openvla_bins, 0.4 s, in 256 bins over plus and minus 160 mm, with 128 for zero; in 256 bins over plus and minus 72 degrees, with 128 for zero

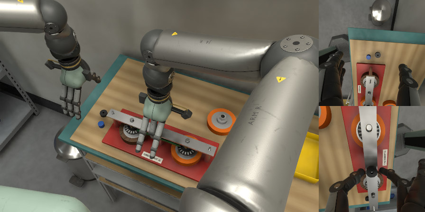R -1 66 829, 0 63 78, -39 72 -58, 35, tips 0 -27 145, 23 102 129, 0 25 147, -23 99 132. L -240 -34 873, 4 58 81, 42 -75 52, 126, tips 0 76 145, 23 -74 147, 0 -74 146, -23 -74 146. Base. Camera 838, -4 -58 -82

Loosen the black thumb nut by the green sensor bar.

129 128 127 131 178 200 71 128 128 128 128 128 128 128 128 128 128 128 128 128 128 128 128 128 128 255 128 128 128 128 128 128 128 128 128 128 128 128 128 128 128
